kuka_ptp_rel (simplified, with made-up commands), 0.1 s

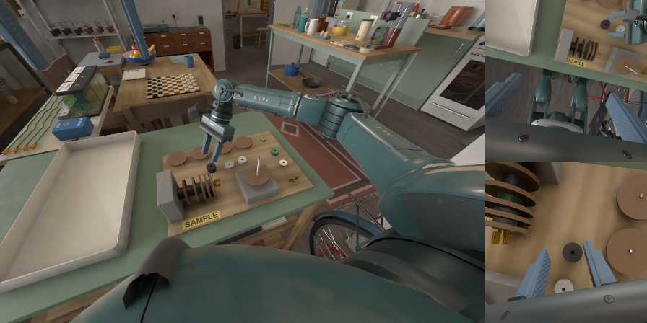R joints 79 28 -81 72 -75 81 -71, 522 -75 91, -18 42 -89, 93 38 -1, 44. L joints 144 16 -112 78 -39 98 -125, 413 59 424, 0 0 -100, 0 -100 0, 110. Torso joints 356. Base. Head -22 46. Camera 104 -29 484, 64 -25 -73, -37 -93 0

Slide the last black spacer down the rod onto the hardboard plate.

R: PTP_REL {A1 -0.45, A2 -0.35, A3 -0.15, A4 -0.64, A5 -0.21, A6 -0.37, A7 -0.46}
